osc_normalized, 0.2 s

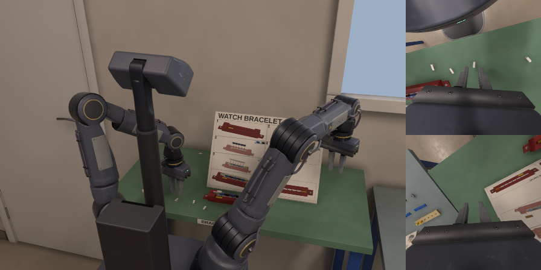R 383 -473 180, 0 0 -100, 41 91 0, 23. L 302 75 46, 0 0 -100, 32 95 0, 23. Base. Camera -766 -379 887, 84 27 -47, 29 -96 -3

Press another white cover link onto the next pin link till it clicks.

[0.000, 0.000, 0.000, 0.000, 0.000, 0.000, 0.59, -0.003, 0.007, -0.050, -0.004, -0.003, 0.022, 0.57, 0.000, 0.000, 0.000]
